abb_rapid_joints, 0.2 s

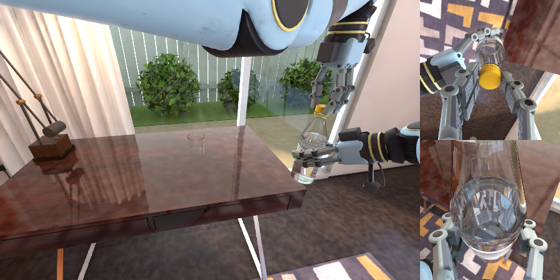R joints 51 -12 33 52 -67 -84, 655 78 199, 20 84 -50, 97 -23 0, 60. L joints 75 -16 31 -5 -106 163, 652 63 338, 0 0 -100, 53 85 0, 30. Torso joints 522. Head 34 28. Camera 148 51 476, 73 49 -47, 56 -83 0
T_ROB_R: MoveAbsJ [51.1,-11.7,32.8,52.3,-66.6,-84.0], vmax, fine, tool0;
T_ROB_R: g_MoveTo 59.9;
T_ROB_L: MoveAbsJ [74.8,-16.5,31.5,-4.7,-105.9,162.8], vmax, fine, tool0;
T_ROB_L: g_MoveTo 30.0;
Set_torso [521.6];
Set_head [34.0,28.1];

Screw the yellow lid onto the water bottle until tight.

T_ROB_R: MoveAbsJ [50.8,-11.7,33.4,52.3,-66.8,-83.9], vmax, fine, tool0;
T_ROB_R: g_MoveTo 54.7;
T_ROB_L: MoveAbsJ [74.7,-16.5,31.9,-4.7,-106.3,162.7], vmax, fine, tool0;
T_ROB_L: g_MoveTo 0.0;
Set_head [34.1,28.1];
